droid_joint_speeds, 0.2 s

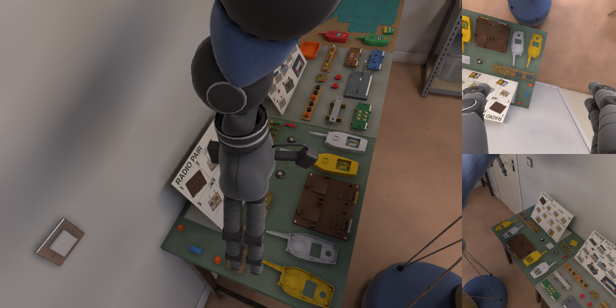R joints 122 5 -108 100 -69 29 95, 678 156 552, 0 0 -100, 0 100 0, 152, tips 0 -92 177, 15 90 178, -15 90 178. Torso joints 896. Base. Camera 602 370 979, 26 -57 -78, -96 -24 -15

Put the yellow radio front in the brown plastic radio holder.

[0.01, 0.00, 0.01, 0.02, 0.00, 0.00, 0.02, 0.00, 0.000, 0.000, 0.000, 0.000, 0.000, 0.000, 0.000, 0.000, 0.000, 0.000, 0.162, 0.000, -0.01]
